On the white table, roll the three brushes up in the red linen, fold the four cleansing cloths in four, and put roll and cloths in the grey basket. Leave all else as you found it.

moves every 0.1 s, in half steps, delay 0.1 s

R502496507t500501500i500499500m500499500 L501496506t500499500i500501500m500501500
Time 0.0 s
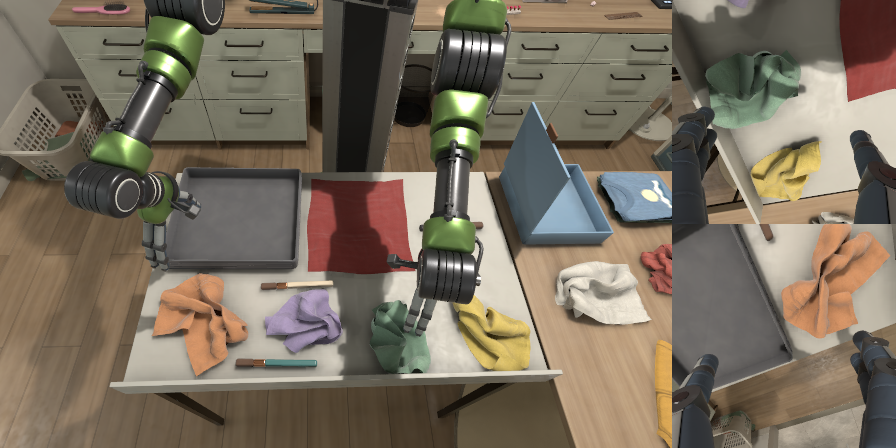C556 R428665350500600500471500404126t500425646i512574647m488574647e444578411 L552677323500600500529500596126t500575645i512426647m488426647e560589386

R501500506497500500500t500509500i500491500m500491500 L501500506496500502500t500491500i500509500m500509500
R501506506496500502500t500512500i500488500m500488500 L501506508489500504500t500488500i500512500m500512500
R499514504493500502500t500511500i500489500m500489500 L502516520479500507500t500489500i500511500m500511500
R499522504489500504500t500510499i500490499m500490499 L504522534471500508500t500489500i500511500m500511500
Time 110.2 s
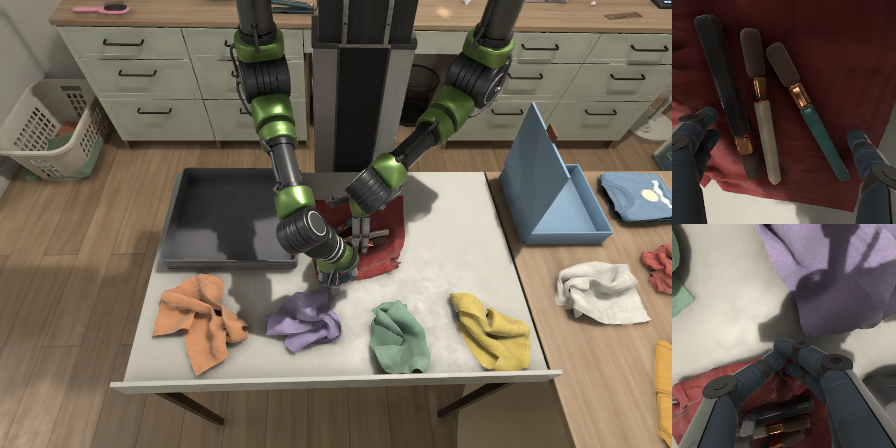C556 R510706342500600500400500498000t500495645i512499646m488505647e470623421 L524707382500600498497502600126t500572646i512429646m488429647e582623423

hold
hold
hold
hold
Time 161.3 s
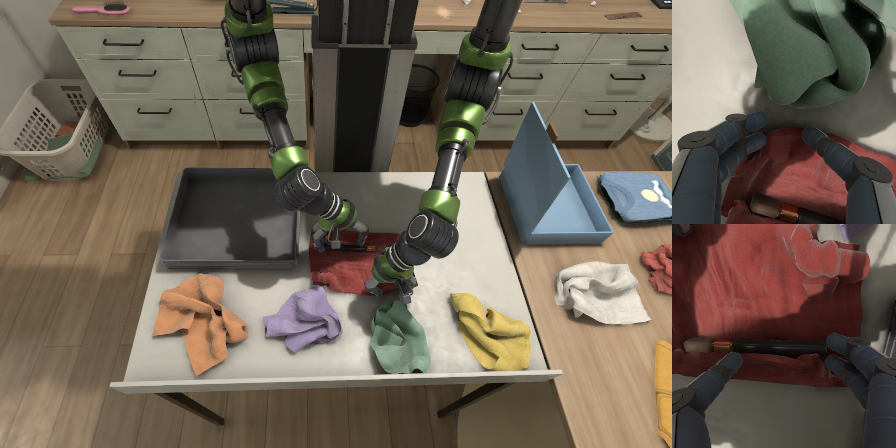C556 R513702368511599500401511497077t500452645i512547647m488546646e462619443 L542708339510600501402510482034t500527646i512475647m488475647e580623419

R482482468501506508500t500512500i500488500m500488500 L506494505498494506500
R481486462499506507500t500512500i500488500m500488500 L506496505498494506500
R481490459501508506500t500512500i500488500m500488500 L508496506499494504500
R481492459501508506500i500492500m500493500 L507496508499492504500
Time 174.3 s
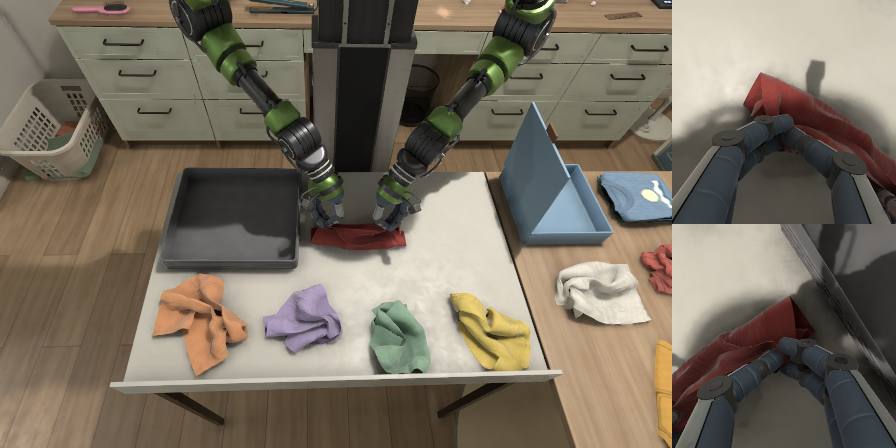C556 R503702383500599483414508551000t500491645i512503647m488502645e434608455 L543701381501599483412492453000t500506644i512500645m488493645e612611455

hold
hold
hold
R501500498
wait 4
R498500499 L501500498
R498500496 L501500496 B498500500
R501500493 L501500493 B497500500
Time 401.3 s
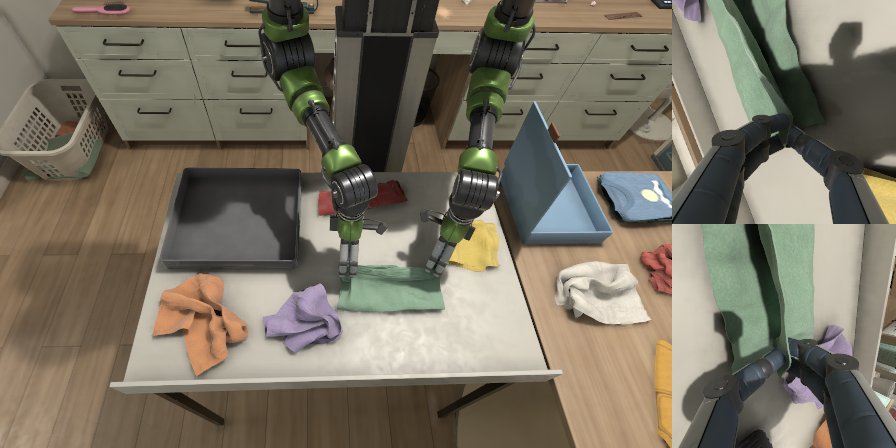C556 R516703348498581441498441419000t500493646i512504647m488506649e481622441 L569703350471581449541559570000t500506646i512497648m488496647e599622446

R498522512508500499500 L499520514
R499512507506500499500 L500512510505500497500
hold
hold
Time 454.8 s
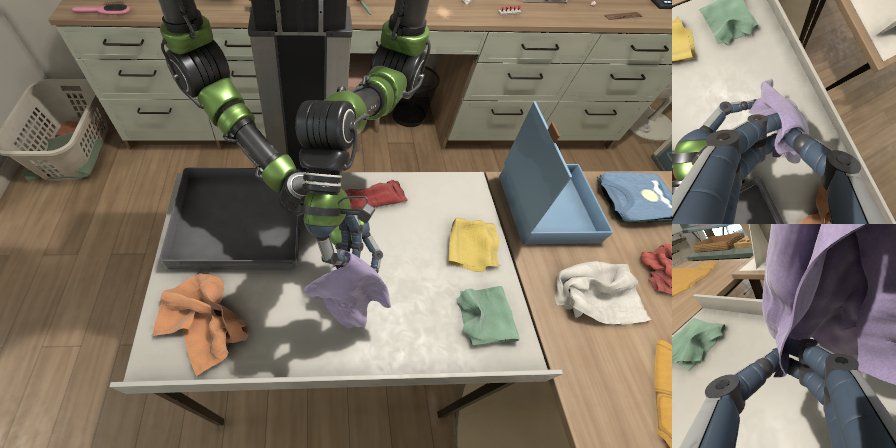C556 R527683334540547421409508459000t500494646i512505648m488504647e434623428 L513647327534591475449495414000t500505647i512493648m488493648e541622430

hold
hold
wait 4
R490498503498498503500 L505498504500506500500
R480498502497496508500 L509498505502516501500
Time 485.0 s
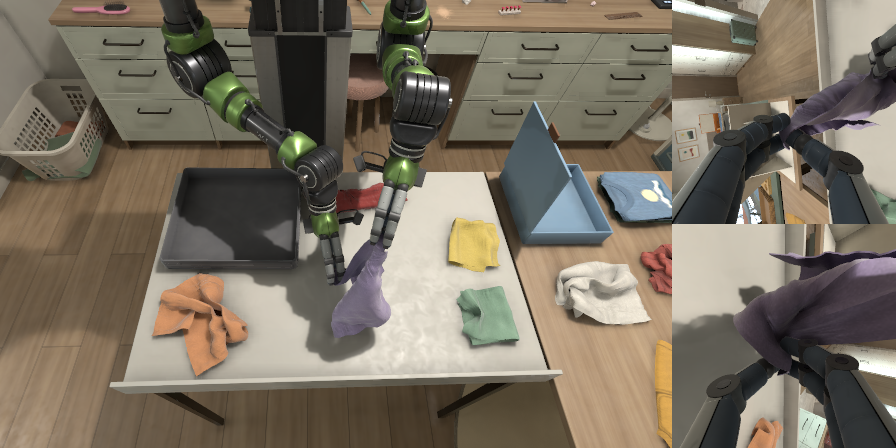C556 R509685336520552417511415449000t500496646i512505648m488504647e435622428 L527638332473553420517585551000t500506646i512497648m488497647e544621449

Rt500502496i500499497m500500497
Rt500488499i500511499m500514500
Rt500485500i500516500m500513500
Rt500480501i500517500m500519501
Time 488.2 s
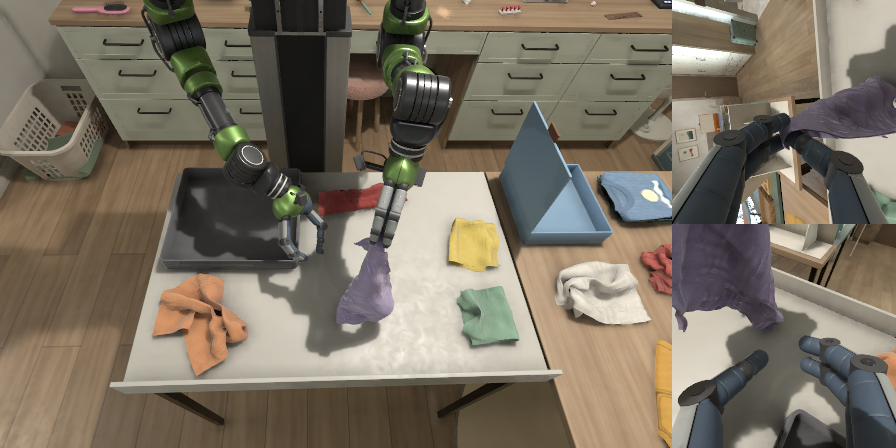C556 R494685351537554424416484448030t500476646i512523647m488523647e419619453 L527638332473553420517585551000t500506646i512497648m488497647e544621449

R499502504511512476500
R499502504508508483500
hold
hold
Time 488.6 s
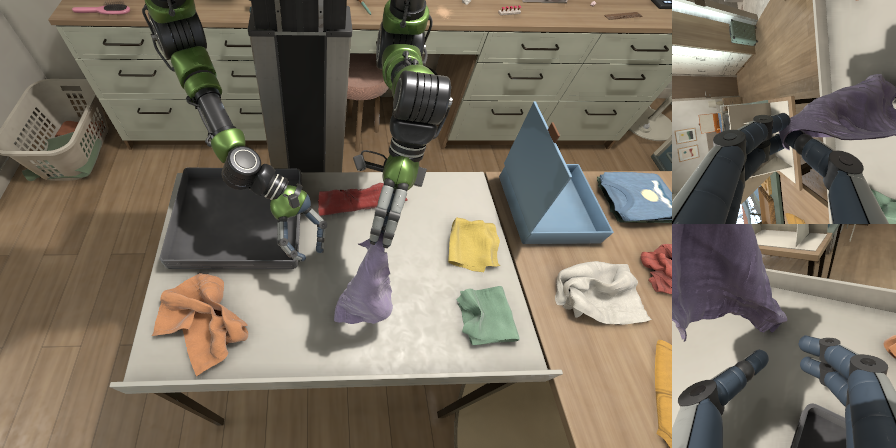C556 R494686352539554425412499453030t500476646i512523647m488523647e419618454 L527638332473553420517585551000t500506646i512497648m488497647e544621449

hold
hold
hold
hold
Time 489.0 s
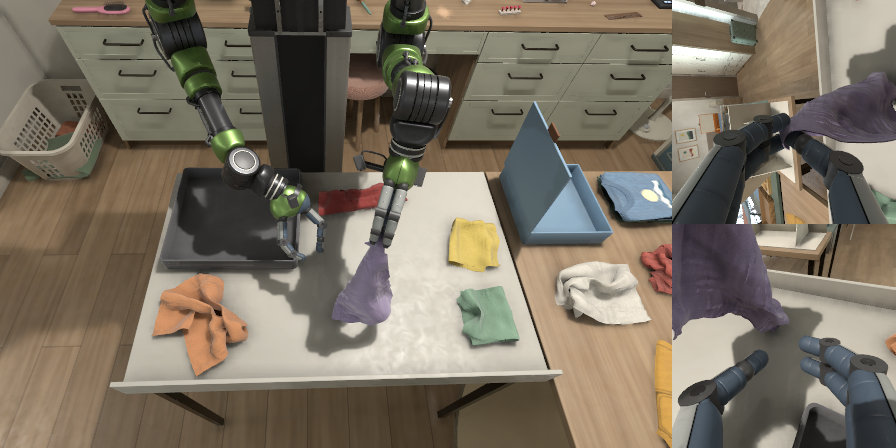C556 R494686352539554425412500453030t500476646i512523647m488523647e419618454 L527638332473553420517585551000t500506646i512497648m488497647e544621449

hold
hold
hold
hold
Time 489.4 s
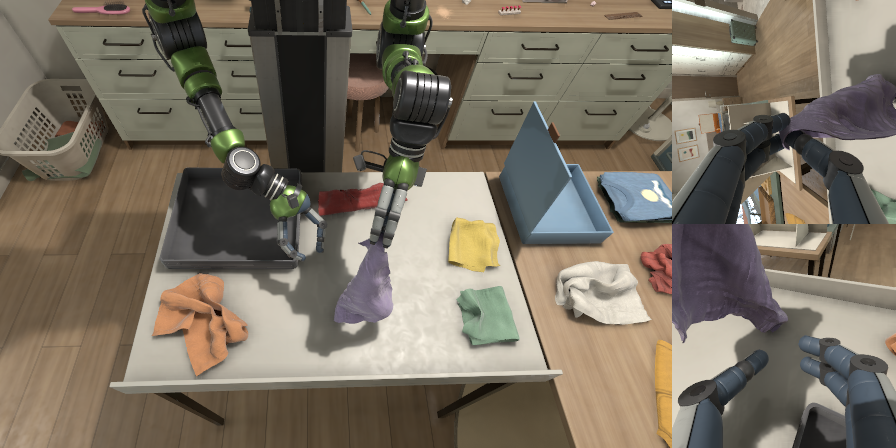C556 R494686352539554425412500453030t500476646i512523647m488523647e419618454 L527638332473553420517585551000t500506646i512497648m488497647e544621449

hold
hold
hold
hold
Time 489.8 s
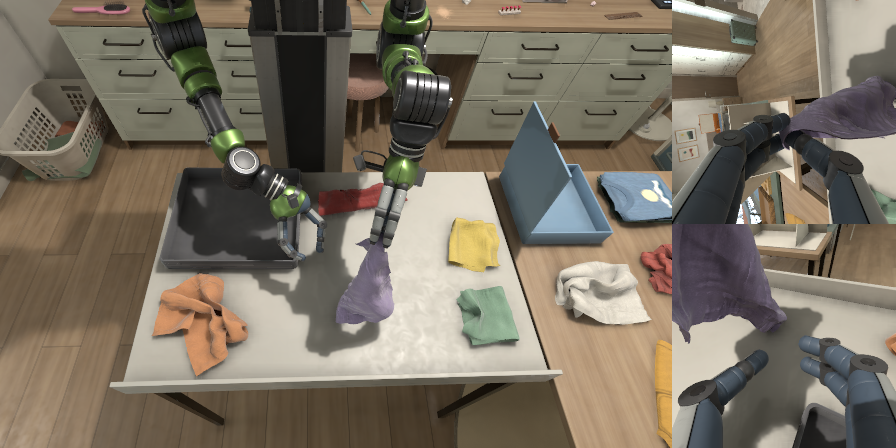C556 R494686352539554425412500453030t500476646i512523647m488523647e419618454 L527638332473553420517585551000t500506646i512497648m488497647e544621449

hold
hold
hold
hold
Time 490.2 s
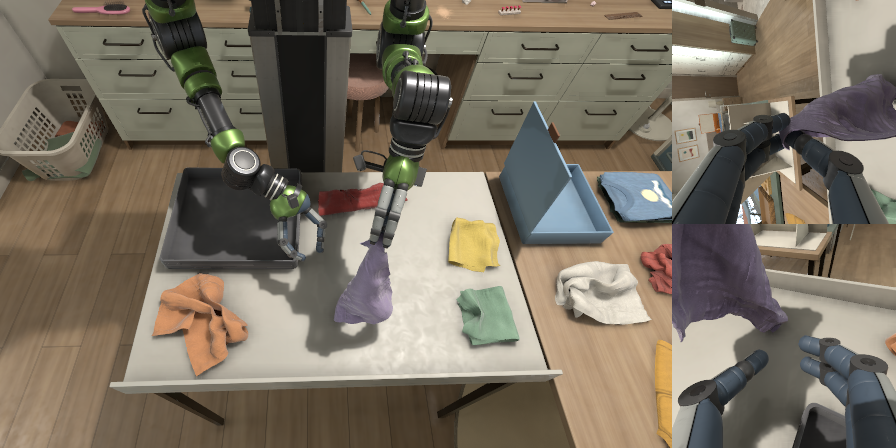C556 R494686352539554425412500453030t500476646i512523647m488523647e419618454 L527638332473553420517585551000t500506646i512497648m488497647e544621449

hold
hold
hold
hold
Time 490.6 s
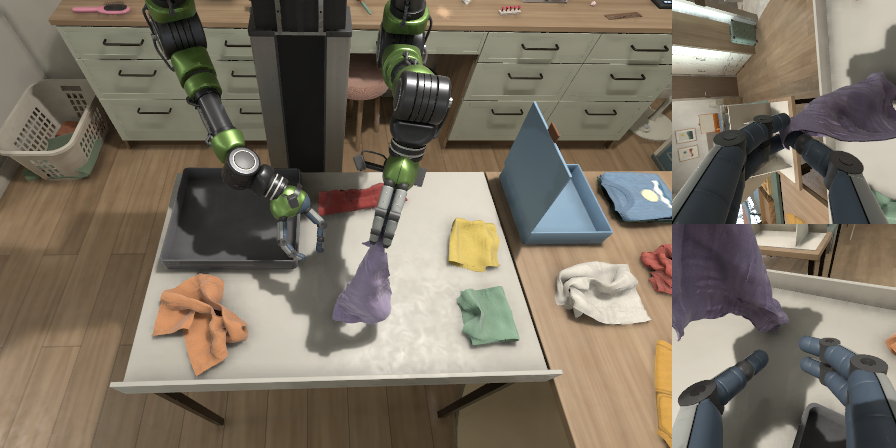C556 R494686352539554425412500453030t500476646i512523647m488523647e419618454 L527638332473553420517585551000t500506646i512497648m488497647e544621449

hold
hold
hold
hold
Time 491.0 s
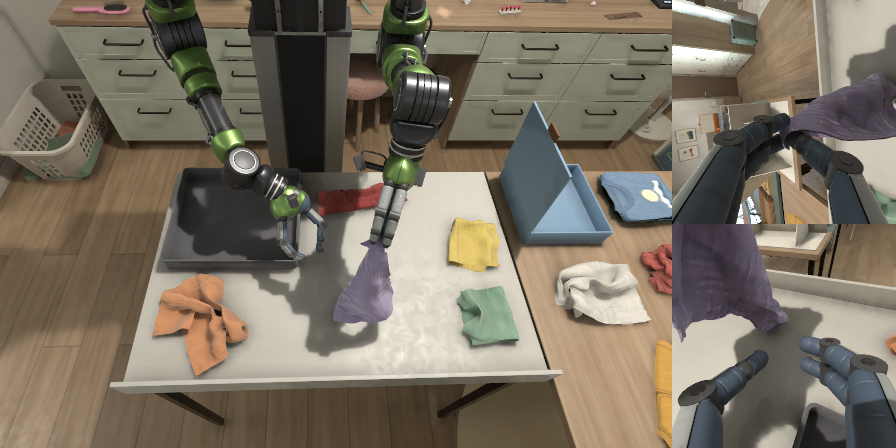C556 R494686352539554425412500453030t500476646i512523647m488523647e419618454 L527638332473553420517585551000t500506646i512497648m488497647e544621449

hold
hold
hold
hold
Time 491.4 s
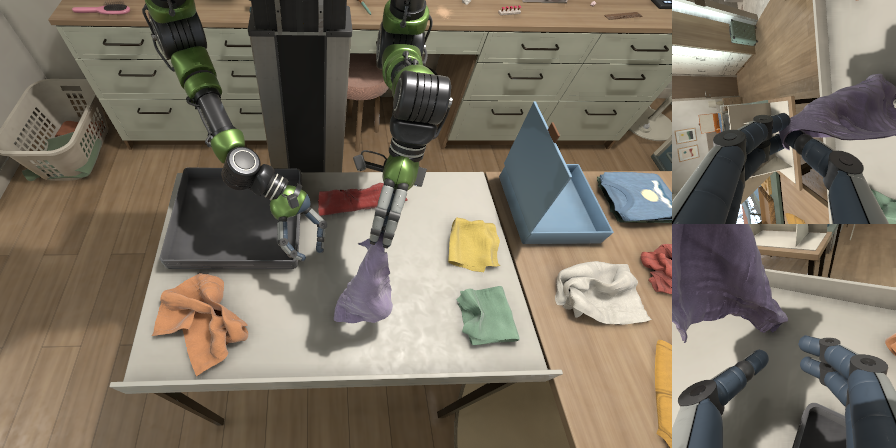C556 R494686352539554425412500453030t500476646i512523647m488523647e419618454 L527638332473553420517585551000t500506646i512497648m488497647e544621449

hold
R507500508500498500500
R514498514498492499500
R525498523497486498500
R532496528497482498500
R538496530497478498500
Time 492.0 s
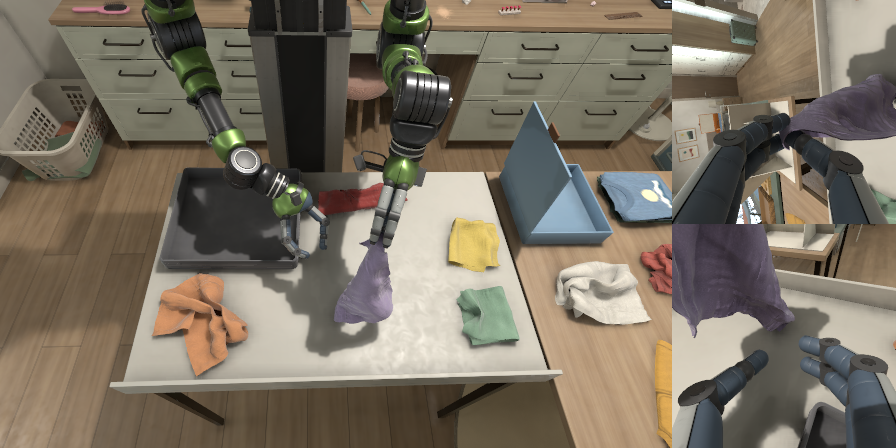C556 R497686354543553427414500449030t500476646i512523647m488523647e419618454 L527638332473553420517585551000t500506646i512497648m488497647e544621449

R540496530497476498500
R543498526495476496500
R547498522495476496500
R548498517498474496500
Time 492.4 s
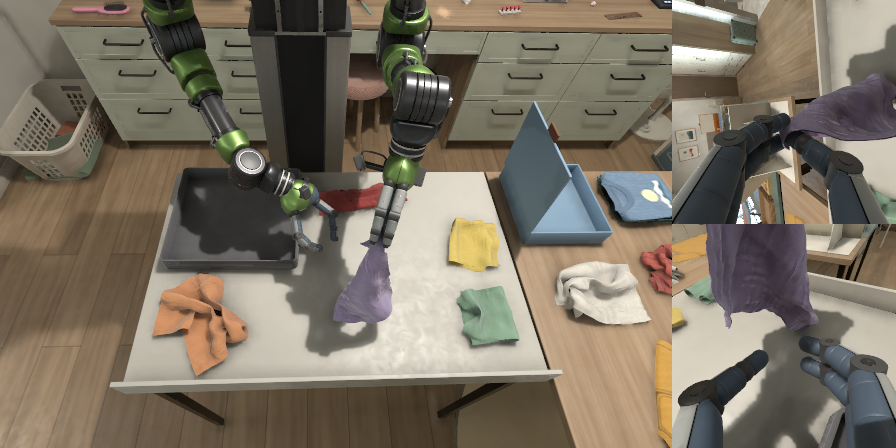C556 R503685359553550432421500439030t500476646i512523647m488523647e419619452 L527638332473553420517585551000t500506646i512497648m488497647e544621449

R550496511498474496500
R549496506498472496500
R550496501497472498500
R551498500497474498500
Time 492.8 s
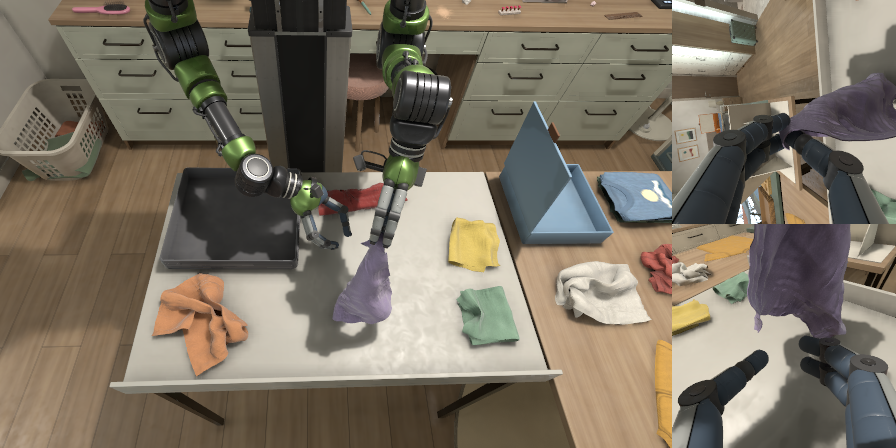C556 R513685361565548441432500426030t500476646i512523647m488523647e422621445 L527638332473553420517585551000t500506646i512497648m488497647e544621449

R551498497498478499500
R549500493498484499500
R548500487
R543502481500496500500
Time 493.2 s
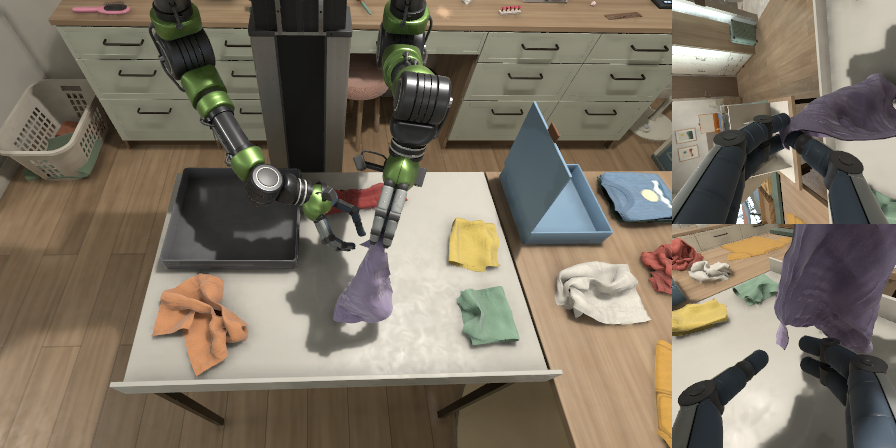C556 R521685359571547447440500420030t500476646i512523647m488523647e426622439 L527638332473553420517585551000t500506646i512497648m488497647e544621449

R536502477
R527500478
R518500484
hold
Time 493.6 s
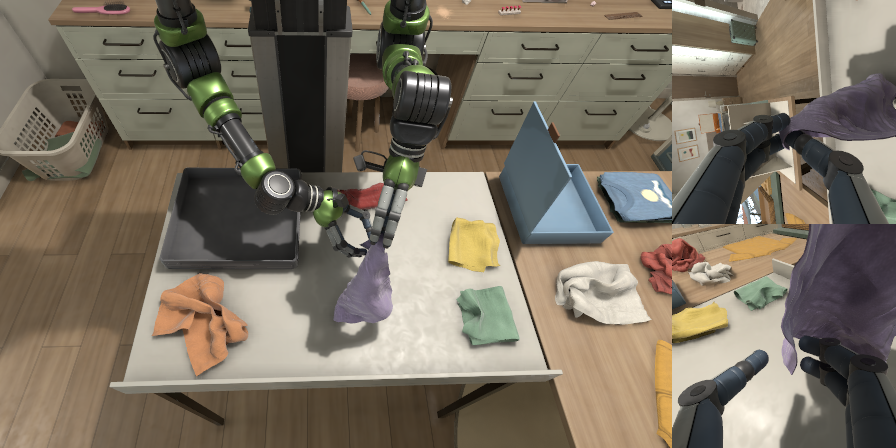C556 R526685356571547448441500420030t500476646i512523647m488523647e429622434 L527638332473553420517585551000t500506646i512497648m488497647e544621449

hold
hold
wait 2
R500502500t500504500i500496500m500496500
R501504498t500505500i500495500m500495500
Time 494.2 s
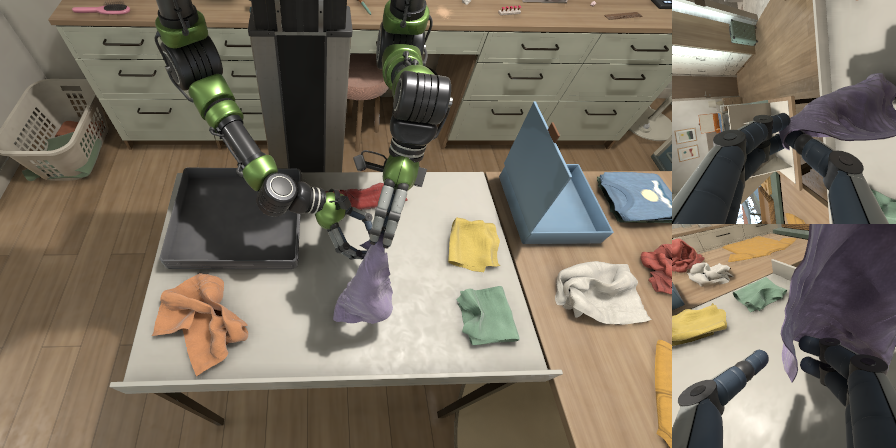C556 R527685355571547448441500420030t500476646i512523647m488523647e430622433 L527638332473553420517585551000t500506646i512497648m488497647e544621449

R501506498t500505500i500495500m500495500
R501506498t500505500i500495500m500495500
R500506500t500505500i500495500m500495500
R500506500t500505500i500495500m500495500
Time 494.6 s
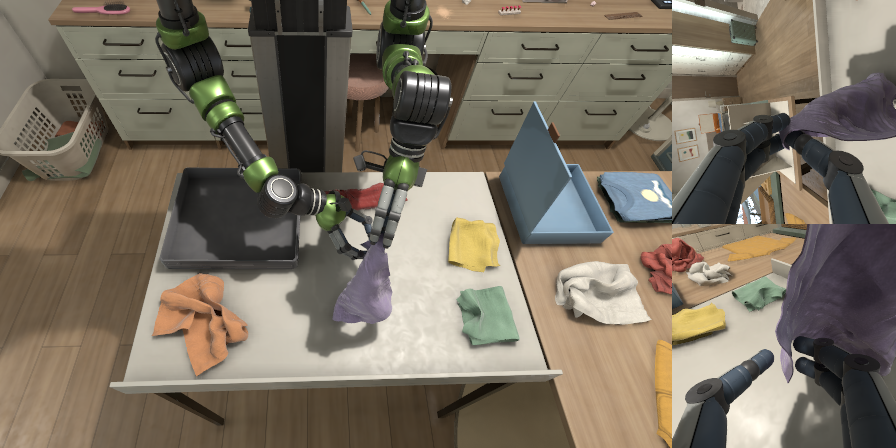C556 R527686355571547448441500420016t500483646i512516647m488516647e431623432 L527638332473553420517585551000t500506646i512497648m488497647e544621449

Rt500505500i500495500m500495500
Rt500505500i500495500m500495500
Rt500505500i500495500m500495500
Rt500505500i500495500m500495500
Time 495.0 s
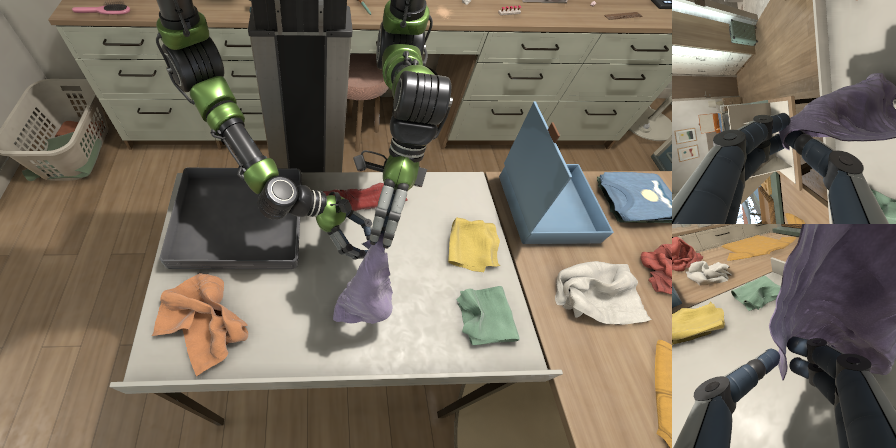C556 R527687354571547448441500420004t500489646i512510647m488511647e431623432 L527638332473553420517585551000t500506646i512497648m488497647e544621449

Rt500505500i500495500m500495500
Rt500505500i500494500m500495500
Rt500505500i500494500m500495500
Rt500506500i500494500m500494500
